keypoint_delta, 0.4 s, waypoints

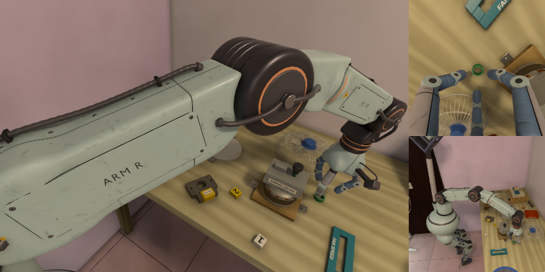R 378 473 394, 1 100 0, -94 1 34, 45, tips 0 -31 146, 27 15 147, -26 15 147. Camera 529, 5 63 78, 100 -7 0

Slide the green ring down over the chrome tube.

R499539496504499499496499502t500500500i501500500m499501500
